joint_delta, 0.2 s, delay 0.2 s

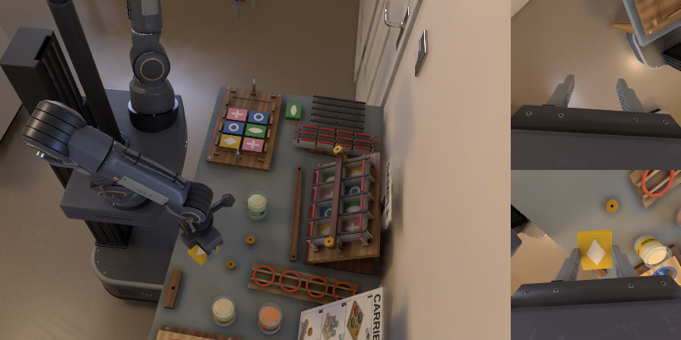R joints -7 -1 -26 122 -26 54 -55, 311 -347 132, 0 -3 -100, 77 -63 2, 48. L joints 23 1 -11 95 -17 74 -71, 321 472 223, 0 0 -100, -64 -77 0, 65. Torso joints 467. Base. Camera 482 -830 1245, -5 55 -83, 99 11 1

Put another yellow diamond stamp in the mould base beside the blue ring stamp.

R394552609532502502825490 B500500500
